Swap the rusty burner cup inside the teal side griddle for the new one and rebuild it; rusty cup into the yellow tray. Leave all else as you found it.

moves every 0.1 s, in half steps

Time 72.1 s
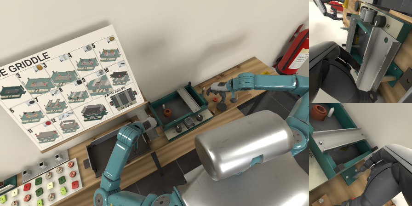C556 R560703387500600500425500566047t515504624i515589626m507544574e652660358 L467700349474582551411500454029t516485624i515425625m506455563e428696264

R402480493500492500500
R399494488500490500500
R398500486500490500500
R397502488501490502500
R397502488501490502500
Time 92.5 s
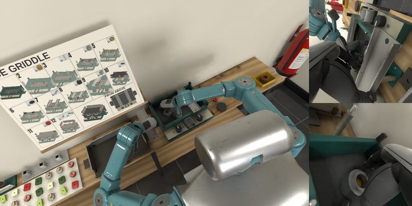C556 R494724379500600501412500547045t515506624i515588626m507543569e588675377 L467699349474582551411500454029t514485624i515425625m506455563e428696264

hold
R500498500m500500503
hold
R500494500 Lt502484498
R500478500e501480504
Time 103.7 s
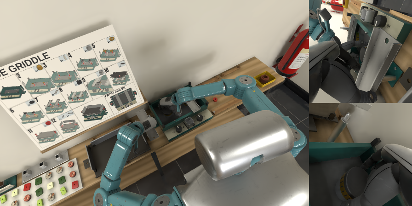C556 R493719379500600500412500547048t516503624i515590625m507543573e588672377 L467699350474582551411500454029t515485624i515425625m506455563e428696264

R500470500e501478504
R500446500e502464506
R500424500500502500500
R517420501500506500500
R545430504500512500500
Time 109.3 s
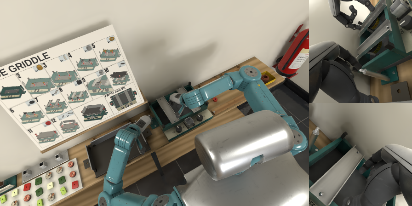C556 R504697368500600500447500585038t515510624i515583625m506543575e587658378 L462700345487594532444519420043t515493624i515414625m506456574e431701262

R407502450500506500500e390496473 L409504458492472479500
R407502452500508500500e396496465 L405504461491470477500
R409502451501508502500e400496458 L405504461491470477500
R410504449501506502500e405492450 L407506460492472479500
R409504451500506500500e411476442 L407506460492472479500
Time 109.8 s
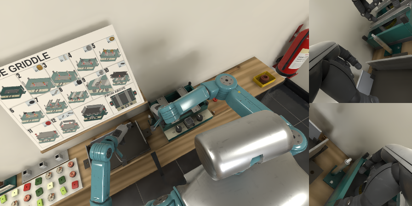C556 R480698354500600500452501588038t515510624i515583625m506543575e559656368 L437701334499597523471522407043t515493624i515414625m506456574e428698242

R416518462e423484443 L405506461492472479500
R429542479501504502500e441510453 L405506461491470477500
R448554494 L405506461491470477500
R465548502 L405506461492472479500
R482532503e491528490 L407506460492472479500
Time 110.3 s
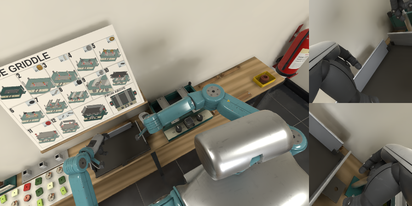C556 R465707350500600499455501589038t515510624i515583625m506543575e545658356 L415702323513597519498519402043t515493624i515414625m506456574e428695232

R494514502e497520497 L407506458492470479500
L405506459492470479500
L405508461492472479500
L405506461492472479500
L407506458492472479500
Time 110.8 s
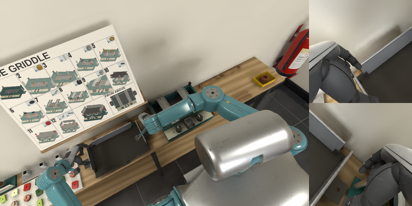C556 R465709350500600500454500589038t515510624i515583625m506543575e545660356 L388704311530594518530509405043t515493624i515414625m506456574e425689231

L412510461493472481500
L419520465493476483500
L441530475494482487500
L471538487496490495500
L493534496498496499500
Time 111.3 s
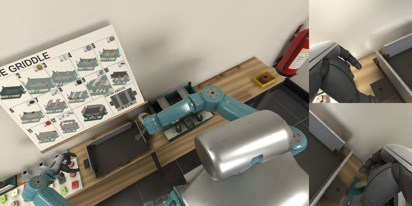C556 R465709350500600500454500589038t515510624i515583625m506543575e545660356 L374711304538590519545500411043t515493624i515414625m506456574e423685236

L500518500
hold
hold
hold
R500516500 L507512504i500502500
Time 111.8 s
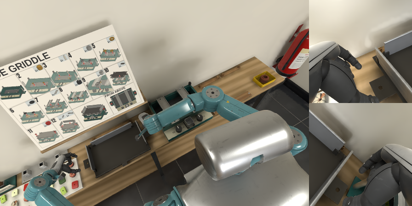C556 R465709350500600500454500589038t515510624i515583625m506543575e545660356 L374712304538591519546500411043t515493624i515414625m506456574e423686236

R500534500 L517526508t500495500i500506500m500500499
R500552500 L524540512t500498500i500503500m499500500
R500560500 L527548513t500497500i500504500
R500558500502500499500e500548494 L520550511t500499500i500499500m500500501
R500552500 L510548505
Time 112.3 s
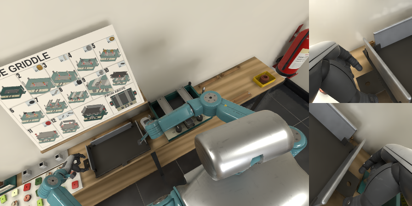C556 R465723350500600500455500589038t515510624i515583625m506543575e545669355 L379724307538591519546500411037t515490624i515418625m506456574e426693234

R500542500 L502542501
R500532500e503526495 L500532500
R500518500e503520495 L500518500501500502500
hold
hold
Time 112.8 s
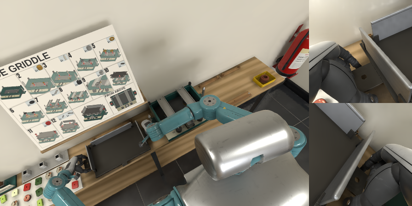C556 R465729350500600500454500589038t515510624i515583625m506543575e545675353 L379729307537591519546500411037t515489624i515417625m506456574e428695234

R500500500
Rt500502500i500497500 Lt500498500i500503500
Rt500508500i500491500 Lt500492500i500509500
Rt500511500i500489500 Lt500497500i500505500
Rt500503500i500497500m500500499 Lt500496500i500504500m500500499
Rt501507499i501494499m501500497 Lt500499500m500501500
Rt501509498i501491498 Lt500496500i500505500m500501500
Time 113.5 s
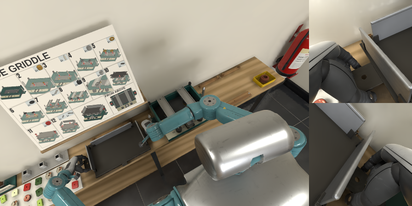C556 R465729350500600500454500589027t515517625i515575625m506543574e545675353 L380729307537591519546500411029t515484624i515424625m506456574e428695234

Rm500500497 Lt500496500m500500501
Rt500509499i500491499m500500497 Lt500495500m500499500
Rm500500497 Lt500498500
Rm500500497 Lt501495499i501505499m500500498
Ri501492499m500500497 Lt501491498i501510498m500500497
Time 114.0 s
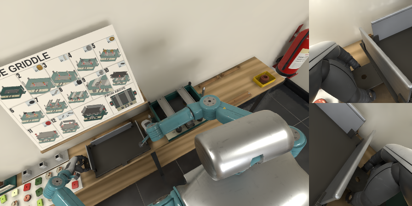C556 R465729350500600500454500589023t515520624i515572625m506543569e545675353 L379729307537591519546500411025t515481625i515427625m506456574e428695234

Lm500500497
R500496500m500500497 L500496500t501491499i501509499m500500497
R500488500 L500486500m500500497
R500478500 L500476500m500500497
R500472500m500501498 L500470500i501509498m500500497
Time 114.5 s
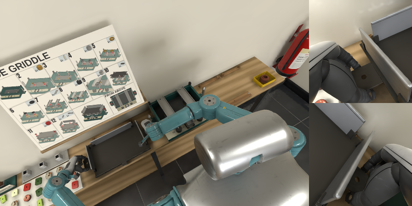C556 R465728350500600500454500589023t515519624i515573625m506543565e545674354 L379729307537591519546500411023t515480624i515428625m506456569e428695234

R502474499 L502472499
R501478498 L499478498m500500497
hold
Lm500500497
hold
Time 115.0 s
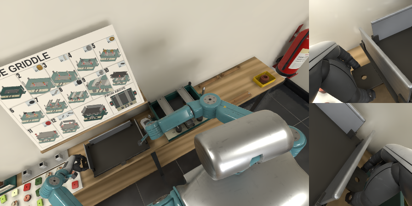C556 R465724350500600500454500589024t515520624i515573625m506544563e545673354 L379724307537591519546500411023t515480624i515429625m506456565e427693233

R500494500 L500492500
R500476500 L502476499m500499499
R502456499 L502456499
R502434499 L502432499
R504420501e498454507 L502418499
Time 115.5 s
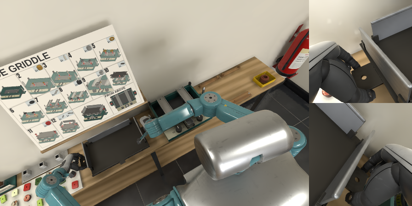C556 R465716350500600500454500589024t515519624i515573625m506544563e545669355 L379717307537591519546500411023t515480624i515429625m506455563e426690233

R512412507e506436515 L512412505
R529420515e524424526 L529420513
R558448529e553438545 L560446527
R585476542e575470559 L584476540
R599492548e589492562 L599494548
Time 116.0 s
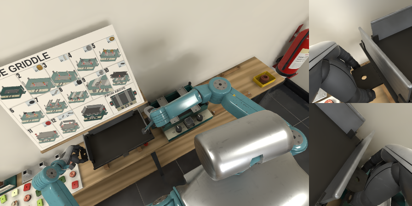C556 R476701356500600501454499589024t515520624i515573625m506544563e555655364 L391701313537591519546500411023t515480624i515429625m506455563e424687231

R599496548e595500556 L599496548
R599496547e597500547 L599496547
R599496547e599502540 L599496547
R599496548e603500533 L597494547
R597496549e605502524 L597494547
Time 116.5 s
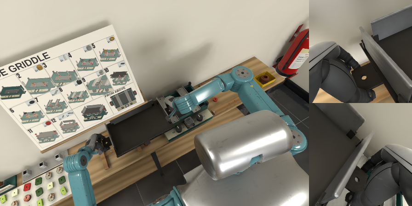C556 R502701370500600500454499589024t515520624i515573625m506544563e581655377 L417702326537591519546500411023t515480624i515429625m506455563e426692233

R597496549e608500515 L597494547
R597496549 L597496547e507524552
R596496551 L596496551
R593496556 L593496556
R589496562 L589494562
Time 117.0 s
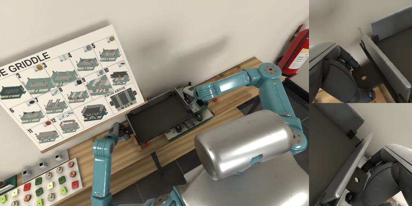C556 R527701384500600500454500589024t515520624i515573625m506544563e610657378 L442701340537591519546500411023t515480624i515429625m506455563e428698248

R586496567 L583494566
R579496573 L579496571
R573496575 L573496573
R565496567 L565496567
R554496557 L553496555
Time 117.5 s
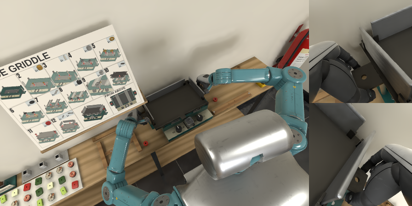C556 R547701403500600500454500589024t515520624i515573625m506544563e632659372 L462701360537591519546500411023t515480624i515429625m506455563e435701273

R535506536 L535506536
R518514518 L518516518
R506512505 L504514505
L500502500
hold
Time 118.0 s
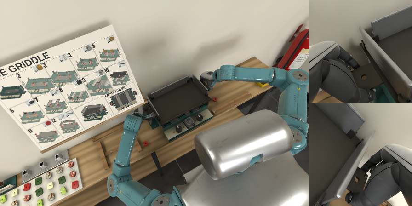C556 R552704408500600500454500589024t515520624i515573625m506544563e635660370 L467705365537591519546500411023t515480624i515429625m506455563e438702278

hold
hold
hold
L499494496
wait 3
R501498498 L499498498
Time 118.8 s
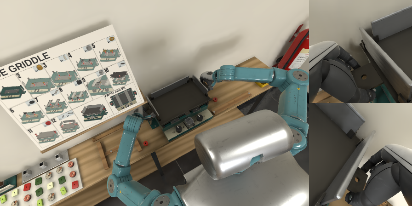C556 R552704408500600500454500589024t515520624i515573625m506544563e635660370 L467704365537591519546500411023t515480624i515429625m506455563e438702277

R501502498 L501502498
R501506498 L501506498
R499506498 L499508498
R499506498 L499508498
R499506498 L499506498
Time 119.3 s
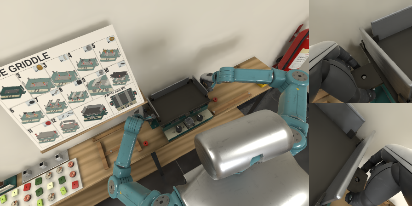C556 R552707408500600500454500589024t515520624i515573625m506544563e636661370 L467707365537591519546500411023t515480624i515429625m506455563e438704276

R500506500 L499506498
R500506500 L499508498
R499508498 L499508498
R501508498 L499508498
R501506498 L499506498
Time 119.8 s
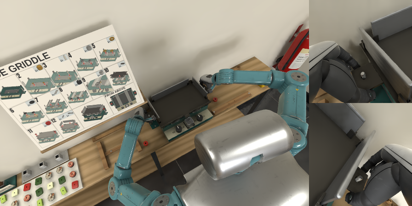C556 R552710408500600500454500589024t515520624i515572625m506544563e636663370 L467710365537591519546500411023t515480624i515429625m506455563e439705275

R502502499 L502502499
hold
hold
R500496500 L499498498
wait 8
R500500500t500505499i500495499 L500502500t500495499i500504499
R499504498t500501500i500499500 Lt500499500i500501500
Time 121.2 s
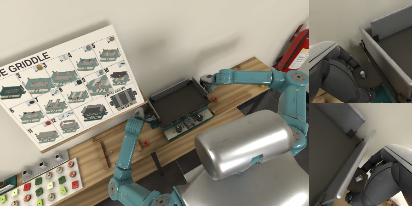C556 R552710408500600500454500589023t515520624i515572625m506544563e635663370 L467711365537591519546500411023t515480624i515429625m506455563e439705274

R499506498t500499500i500501500 Lt500501500i500499500
Rt500498500i500502500 L500502500t500502500i500498500
Rt500497500i500503500 Lt500502500i500498500
R502500499t500497500i500503500 Lt500503500i500497500
Rt500492500i500508500m500499504 Lt500507500i500492500m500501504
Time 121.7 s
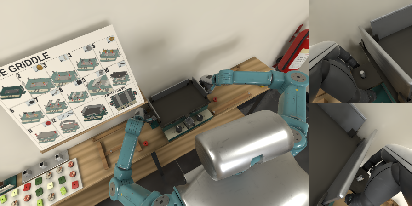C556 R552711408500600500454500589028t515517624i515575625m506544563e636663370 L467711365537591520546500411027t515483624i515426625m506455563e439706274

Ri500508500m500500506 Lt500507500i500491501m500500506
Rm500500506 Lm500500506
Rm500500506 Lm500500506
Rm500500505 Li500499500m500501505
hold
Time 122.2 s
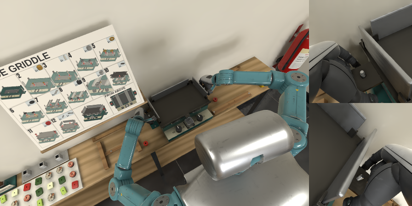C556 R552711408500600500454500589038t515510624i515583625m506543572e636663370 L467711365537591519546500411037t515489624i515417626m506456572e439706274

Rm500500502 Lm500500502
hold
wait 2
R507500504 L494500495
R522500510 L480498489
R535500515499500502500 L468500482
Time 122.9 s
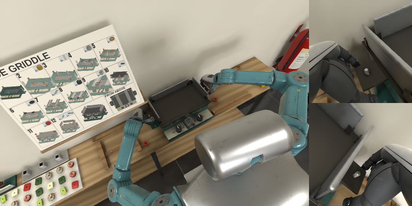C556 R555711409500600500454500589038t515510624i515583625m506543574e637663369 L465711363537591519546500411038t515490624i515417626m506456574e438705273

R548504515496500507500 L459502474
R550512508492500517500 L462506461
R548522493488500522500 L475516441
R544530479485500527500 L487526427
R536530475485500529500 L494532421
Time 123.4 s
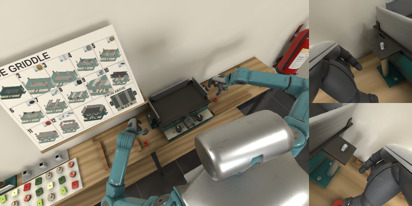C556 R567716408482598490454500589038t515510624i515583625m506543574e651664359 L458715349537591520546501411038t515490624i515417626m506456574e433705257

R533528478487500527500 L496532422498500499500
R527526480486500525500 L499528430
R524522483488500522500 L498522442
R518516489492500517500 L498518457
R510512493495500510500 L499512473
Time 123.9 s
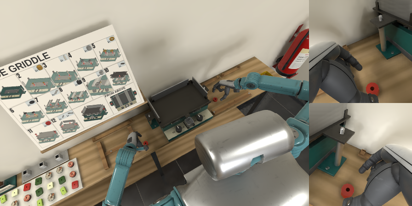C556 R573721403463591481454500589038t515510624i515583625m506543574e659663350 L457721333538591519546500411038t515490624i515417626m506456574e432703236

R505506496 L499506488
hold
R500500500500500500500
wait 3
L501500502
R501500502 L501502502
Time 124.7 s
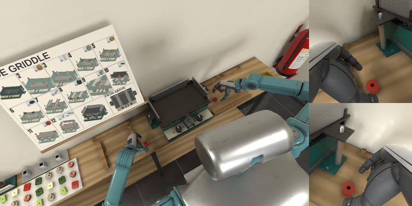C556 R573722403462591480454501589038t515510624i515583625m506543574e660663349 L457722332538591519546500411038t515490624i515417626m506456574e432702234

hold
L500500500
hold
R498502499t500502500i500497500 L501500502t500498500i500502500
R491514496t500505500i500495500 L507514504t500495500i500505500
R485530492i500495500 L514530506502500499500
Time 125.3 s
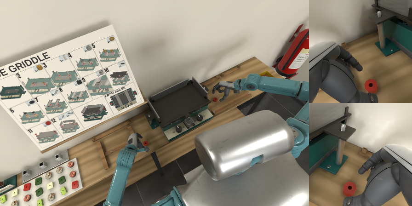C556 R572724403463591480454501589034t515512624i515580625m506543574e659663350 L458724333538591519546500411034t515487624i515420626m506456574e433703235

R488538493t500504500i500495500 L512538505t500496500i500505500
R494536495t500504500i500497500 L507536502t500501500i500501500
R499524498t500501500 L502524501t500497500i500505500
R500510500t501506500i501494500m500500498 Lt500499500i500501500
Rt500499500i500499500m500500501 Lt500498500i500503500
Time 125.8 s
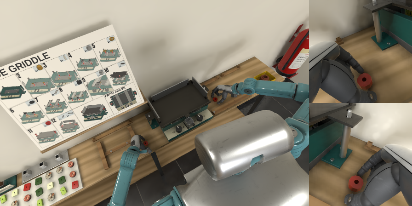C556 R571730402462591480454501589028t515516624i515575625m506543574e658665351 L460730334538591520546500411028t515484624i515425626m506456574e436707233

Rt500504500i500497500m499500500 Lt500498500i500499500
Rt500501500m500500501 Li500503500
Rt500505500i500496500 Lt500495500i500506500
Ri500496500 Lt500495500
Rt500505500i500496500 Lt500495500i500506500
Rt500504500i500496500 Lt500496500i500506500
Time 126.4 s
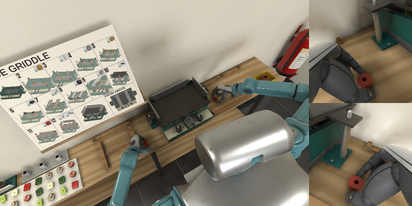C556 R571730402463591480454501589020t515521624i516570625m506543574e658665351 L460730334538591520546500411021t515479624i515430626m506456574e436707233

Rt500504500i500496500 Lt500496500i500506500
Rt500504500i500495500 Lt500496500i500506500
Rt500504500i500495500 Lt500495500i501506500
Rt500505500i500495500 Lt499498500i500505500
Rt500502499i500498499 Lt500495499i501506498
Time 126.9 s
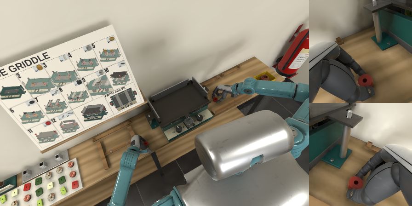C556 R571730402463591480454500589013t516526625i516565626m506543574e658665351 L460730334538591520546500411013t515475625i516437626m506456574e436706233

Rt500507498i501493498m500500498 Lt501489497i502511496m500500497
Rt500513496i501488496m500500497 Lt501484496i502514495
R500498500t501514496i502487496m500500497 L500498500m500500497
R500484500t501514497i502486496m500500497 L499480502t501484496i502515495m500500497
R499464502m500500497 L498460507m500500497
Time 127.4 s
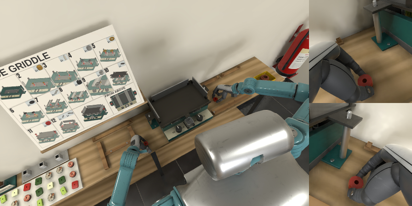C556 R571729402462591480454500589011t516528624i516564625m506544571e658665351 L460728334538590520546500411012t515474624i515439625m506456570e435706234

R493444510m500500497 L497442526m500500497
R485428519t501514496m500500497 L497428549
R480416524 L498422565t502484496m500500497
R479412527m500500497 L497420570
R472418525 L501422570
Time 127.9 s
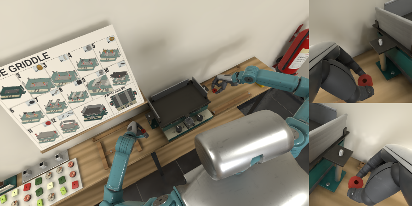C556 R567712406463591480454500589011t516528624i516563625m507544567e656663353 L459712345538591519546500411012t515474624i515439625m507456567e432703255

R462430519m500500497e473486531 L508428571m500500497
R451456510 L521454565
R446482499 L534480555
R450500493m500501499 L539496543
R460502493502500501500 L535502534
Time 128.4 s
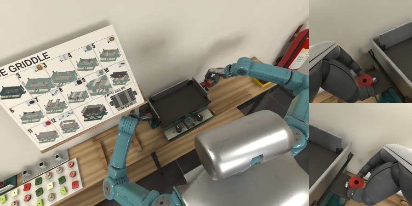C556 R554700408463591480454501589011t516528624i515563625m507544564e648661362 L465700362538591519545500411012t515474624i515439625m507456563e435700276

R476502495 L520504519
L508500506
hold
hold
R501508502 L499508502
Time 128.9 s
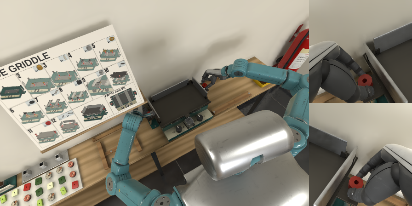C556 R551700408462591481454500589011t516528624i515563625m507545563e646662363 L468700365538590519546500411012t515474624i515439625m507456563e437700279

R501514502 L497514505
R500516500 L499518504
R500514500 L501516502
R502510499
hold
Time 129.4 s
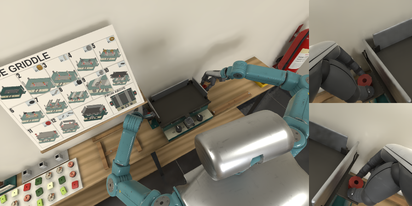C556 R551703408462591481454499589011t516528624i515563625m507545563e646663363 L467703366538590520546500411011t516474624i515439625m507456563e437701278

hold
R500502500t500510498i501489497 Lt501488497i502511497m500499500
Rt500503499i500496499 L501502498t500496499i500504499m500499500
R500502500498500499500t500499500i500501500 Lt500501500i500499500m500501500
R502502499t500499500i500501500 L501504498t500502500m500501500
R504502501t500498500i500502500 Lt500503500i500499499
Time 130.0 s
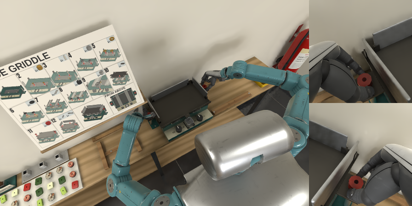C556 R552704408463591480454501589014t516526624i515566626m507545563e646663363 L467704365538590520546500411014t516475624i515436626m507456563e437702278

R507502502t500498500i500502500 L501502498t500503500i500499499
R517500508t500495500i501506500m500500502 L499500496t500505500i500494500m500500502
R521500515t500497500m500499506 L494500495498500501500t500503500i500492500m500500506
R508500527i500504500m500500506 L485500492t500501500i500493500
R489500532i499501500m500500506 L477502486t500499500i500498500m500500506
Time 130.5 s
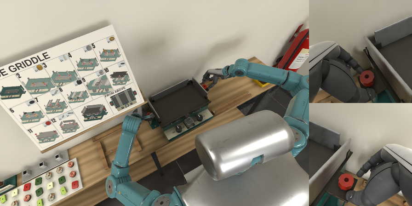C556 R554704412463591480454501589020t516523624i516572626m507544569e647663362 L466704363538591519546499411022t515479624i515427625m507456569e437701276

R481500514m500500505 L490502474m499500505
R481500491m500499504 L509500466m499500505
R478500481m500499503 L518500484m500500502
R470500482 L517500510m500500502
R461500488t506503501 L524502518i501505499
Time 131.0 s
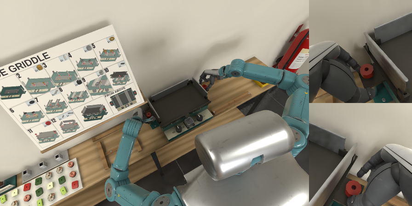C556 R550704411463591480454501589026t510516624i515572626m507543574e644663365 L467704360537591519546500411022t515478624i514424626m506457574e436702274

R464500492t508507500 L532502518500502500500i502506499
R497500468t506511500 L540500509i502508499
R528500440t503510499 L538500508i502510499
R536498458t500503500 L507498533i501511499
R524500497t498498500 L473500560i501510499
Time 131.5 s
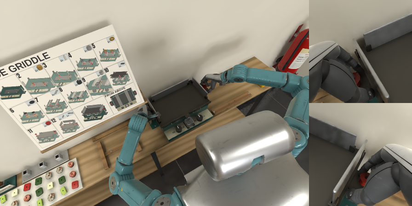C556 R550703402462591481454500589019t518525624i515575626m507543574e647663362 L473704365537591519546500411020t515478624i516430625m506457574e439702280

R523502521i500496499 L466502541i500501500
R532500518i500495499 L477500500i499497501
R538500508i500494499 L476498482i499496501
R531502508i500490499 L470498484t497495499i499497500
R501502533i500489499e487494512 L464498492t496494499
